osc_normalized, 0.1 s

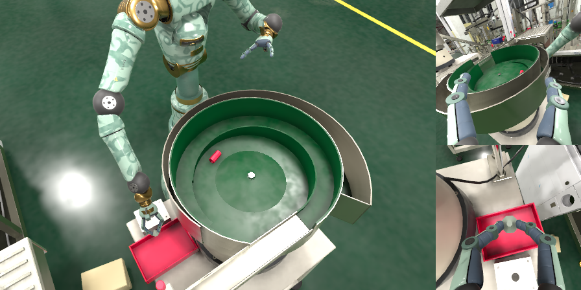R 384 -478 207, 58 -24 -78, -38 -92 0, 11, tips 0 -9 96, 0 12 96. L 301 56 555, 40 -91 -7, -87 -35 -35, 83, tips 0 50 96, 0 -49 97. Camera 768 -566 1119, -43 41 -80, 70 72 -1

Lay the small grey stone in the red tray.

[0.001, -0.001, -0.040, 0.000, 0.000, 0.000, 1.00, 0.000, 0.000, 0.000, 0.000, 0.000, 0.000, -0.002, 0.002, -0.042, 0.000, 0.000, 0.000, -1.00, 0.000, 0.000, 0.000, 0.000, 0.000, 0.000]
